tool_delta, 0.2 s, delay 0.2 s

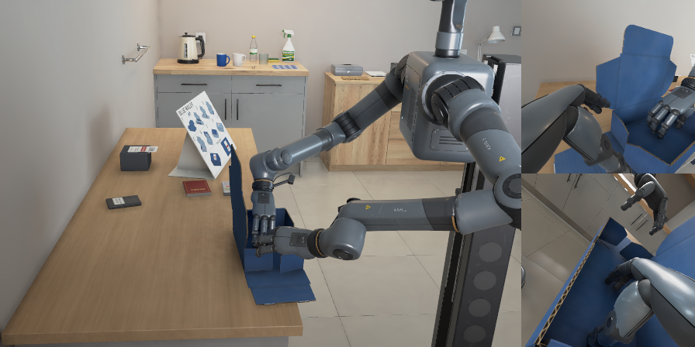R 32 701 1405, -6 100 -2, 3 -2 -100, 80, tips 17 -3 123, 28 93 125, 6 94 124, -17 94 121. L 74 608 1172, -13 69 72, 97 23 -4, 95, tips 17 9 123, 29 -102 125, 6 -103 124, -18 -103 121. Base. Camera 1519, 1 34 94, 100 -3 0

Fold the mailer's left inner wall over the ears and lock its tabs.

R501497515501500500496t500504500i500500500m500500500r500500500 L485501510496472492500t500500500i500500500m500501500r500500500 B500500500
